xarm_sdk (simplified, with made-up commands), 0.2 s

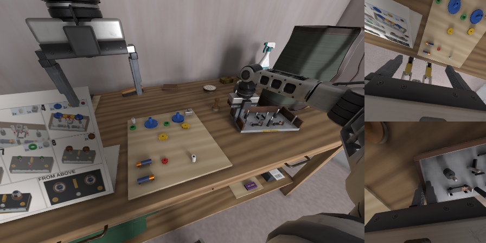R 464 -471 812, 0 0 -100, -35 -94 0, 7. L 403 5 1058, 0 0 -100, 0 -100 0, 110. Base. Head -24 38. Camera 119 -35 1177, 72 -32 -62, -41 -91 0
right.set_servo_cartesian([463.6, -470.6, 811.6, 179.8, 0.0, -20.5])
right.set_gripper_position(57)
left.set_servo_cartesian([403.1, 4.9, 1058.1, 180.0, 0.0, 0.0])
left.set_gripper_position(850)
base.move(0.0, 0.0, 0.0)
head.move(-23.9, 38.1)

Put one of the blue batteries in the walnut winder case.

right.set_servo_cartesian([463.1, -470.7, 811.6, 179.9, 0.0, -20.5])
right.set_gripper_position(0)
left.set_servo_cartesian([403.2, 5.0, 1058.1, 180.0, 0.0, 0.0])
